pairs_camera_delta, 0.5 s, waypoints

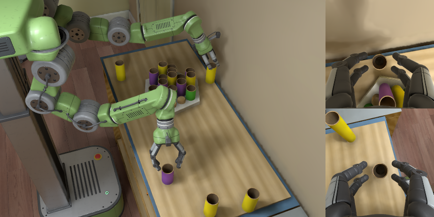R 19 202 1230, 6 94 34, -99 10 -8, 56, tips 18 -36 147, 18 36 147, -18 36 147, -18 -36 146. L 236 -228 1598, 47 55 69, 14 73 -67, 56, tips 19 36 146, 18 -36 146, -18 -36 147, -18 37 147. Base. Camera 1165, 0 -68 -74

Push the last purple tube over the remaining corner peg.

R: position x=-1 y=-1 z=+2 rotation rx=+0.1 ry=+0.0 rz=+0.0 grip=-1 thumb thumb_x=+0 thumb_y=+1 thumb_z=+0 index index_x=+0 index_y=-1 index_z=+0 middle middle_x=+0 middle_y=-2 middle_z=+0 ring ring_x=+0 ring_y=+1 ring_z=+0 | L: position x=+0 y=+0 z=+0 grip=+1 thumb thumb_x=+0 thumb_y=+0 thumb_z=+0 index index_x=+0 index_y=+0 index_z=+0 middle middle_x=+0 middle_y=-1 middle_z=-1 ring ring_x=+0 ring_y=+0 ring_z=+0 | base forward=-1 left=+1 turn_left=+0.0
